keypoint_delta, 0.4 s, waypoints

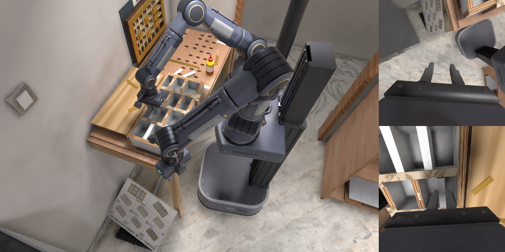R -188 960 742, 0 100 0, -93 0 37, 17. L -62 827 362, 0 100 1, 72 -1 69, 40. Base. Camera 1879, -1 83 56, 100 2 0

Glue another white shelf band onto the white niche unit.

R499506499513500496487500506 L500500500500500500500500500 B500500500
